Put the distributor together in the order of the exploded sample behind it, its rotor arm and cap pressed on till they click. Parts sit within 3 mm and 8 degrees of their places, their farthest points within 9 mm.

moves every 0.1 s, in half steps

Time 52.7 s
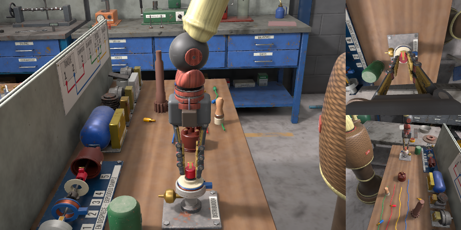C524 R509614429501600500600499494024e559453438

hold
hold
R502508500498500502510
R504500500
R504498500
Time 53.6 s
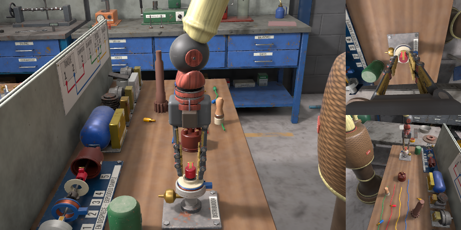C524 R509614428500600500600500494034e560453438

R504494504
hold
hold
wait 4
R502496504
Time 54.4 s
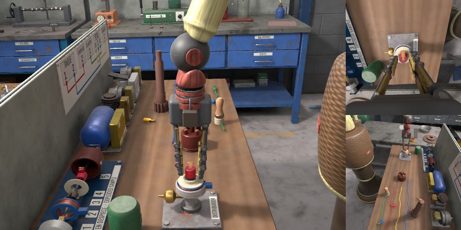C524 R509614428500600500600500494034e560452438

hold
hold
hold
R502486500
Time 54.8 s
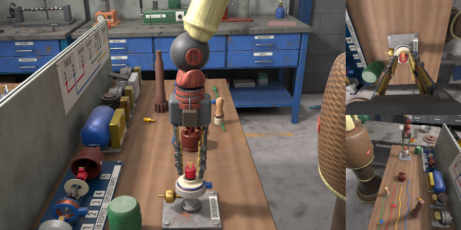C524 R509614429500600500600500494034e560452438

R502472500500500500473
R502464502
R504468502
R502480502
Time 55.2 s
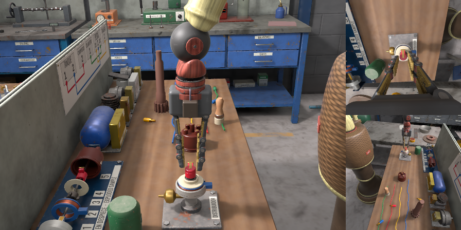C524 R510609429500600500600500494028e562448439

R502490500
hold
hold
hold
hold
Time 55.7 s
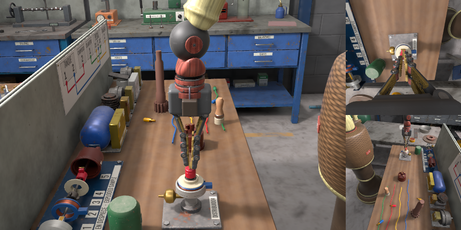C524 R509608429500600500600500494005e563448439

hold
R502498502
hold
R502502502
R502504502
